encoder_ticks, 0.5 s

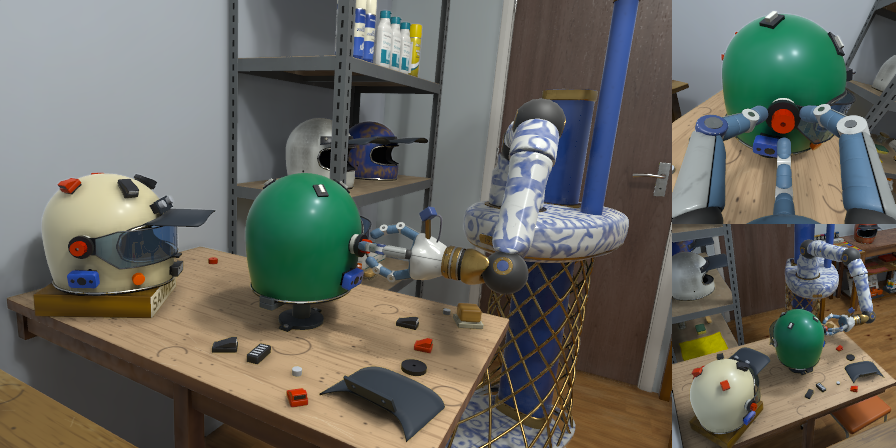R joints -33 76 -8 73 104 -89 73, 620 20 194, 34 -94 0, -90 -33 -27, 43, tips 0 -30 146, 25 15 147, -26 15 146. Torso joints 588. Base. Camera 1253 650 429, -63 -74 -21, -77 64 5
1668,2907,1956,2876,3228,1033,2880,43,0,-30,146,25,15,147,-26,15,146,588,0,0,2048

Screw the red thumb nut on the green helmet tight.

1659,2858,1960,2997,3230,1043,2932,43,0,-30,146,26,15,147,-25,14,146,588,0,0,2048
